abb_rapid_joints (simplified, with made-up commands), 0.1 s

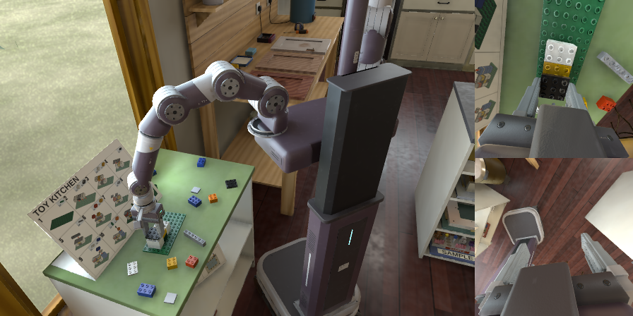R joints 46 11 20 123 0 26 -46, 262 -397 305, 0 0 -100, 0 -100 0, 94. L joints 87 59 32 65 0 24 -124, 80 625 68, 0 0 -100, -60 -80 0, 46. Torso joints 819. Base. Camera -754 634 945, 74 -30 -60, -41 -91 -5
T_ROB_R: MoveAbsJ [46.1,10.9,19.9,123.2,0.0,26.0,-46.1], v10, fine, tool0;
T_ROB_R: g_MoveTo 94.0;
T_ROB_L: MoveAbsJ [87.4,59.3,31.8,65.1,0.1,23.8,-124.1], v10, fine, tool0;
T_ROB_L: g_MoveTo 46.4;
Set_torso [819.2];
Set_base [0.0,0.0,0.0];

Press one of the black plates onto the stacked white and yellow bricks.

T_ROB_L: MoveAbsJ [87.3,60.4,31.9,64.5,-0.2,22.9,-123.8], v50, fine, tool0;
T_ROB_L: g_MoveTo 36.6;
Set_base [-0.1,0.1,0.0];
